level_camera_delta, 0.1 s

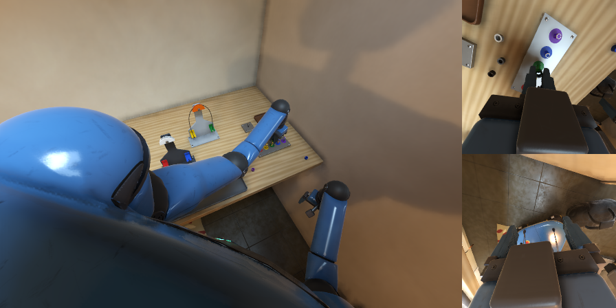R 370 773 238, 2 100 5, 74 2 -67, 94. L 226 681 571, 10 99 9, 67 0 -74, 15. Camera 1545, 0 82 57, 100 0 0

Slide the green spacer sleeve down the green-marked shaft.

R500500500 L500505500500500500485
